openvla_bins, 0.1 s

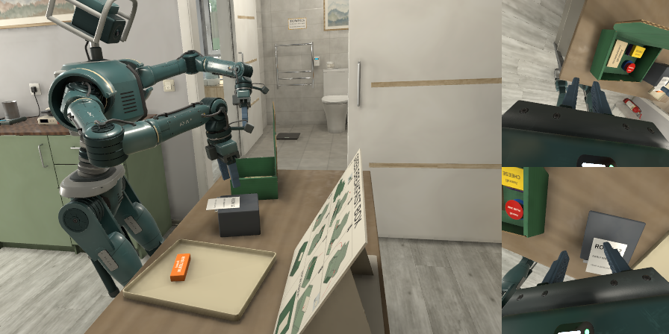R -57 34 1171, 21 90 38, 43 27 -86, 65. L -22 -166 1590, 4 100 -3, -3 -3 -100, 24. Base. Camera 522, -6 -95 -31

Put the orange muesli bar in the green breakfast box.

119 135 107 127 108 123 150 128 128 128 128 128 128 56 128 128 128
